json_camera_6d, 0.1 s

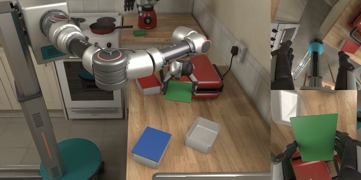R 186 1 983, 2 83 56, -97 -13 22, 100, tips 0 -60 145, 23 58 147, 0 58 147, -23 58 147. L -5 -465 1361, 1 82 57, 47 50 -73, 126, tips 0 76 145, 23 -74 147, 0 -74 147, -23 -74 147. Base. Camera 719, -1 -82 -57
{"right": {"position": [0.186, 0.001, 0.983], "rotation": [-0.254, 0.551, -0.795, -0.967, -0.125, 0.222], "gripper": 0.100, "thumb": [0.000, -0.060, 0.145], "index": [0.023, 0.058, 0.147], "middle": [0.000, 0.058, 0.147], "ring": [-0.023, 0.058, 0.147]}, "left": {"position": [-0.005, -0.465, 1.361], "rotation": [0.883, -0.277, 0.378, 0.469, 0.502, -0.727], "gripper": 0.126, "thumb": [0.000, 0.076, 0.145], "index": [0.023, -0.074, 0.147], "middle": [0.000, -0.074, 0.147], "ring": [-0.023, -0.074, 0.147]}, "base": [0.000, 0.000, 0.000]}

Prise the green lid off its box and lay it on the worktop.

{"right": {"position": [0.179, 0.028, 1.016], "rotation": [-0.198, 0.565, -0.801, -0.980, -0.106, 0.168], "gripper": 0.085, "thumb": [0.000, -0.040, 0.146], "index": [0.023, 0.048, 0.148], "middle": [0.000, 0.048, 0.148], "ring": [-0.023, 0.048, 0.148]}, "left": {"position": [-0.005, -0.465, 1.361], "rotation": [0.883, -0.277, 0.378, 0.469, 0.502, -0.727], "gripper": 0.126, "thumb": [0.000, 0.076, 0.145], "index": [0.023, -0.074, 0.147], "middle": [0.000, -0.074, 0.147], "ring": [-0.023, -0.074, 0.147]}, "base": [0.000, 0.000, 0.000]}
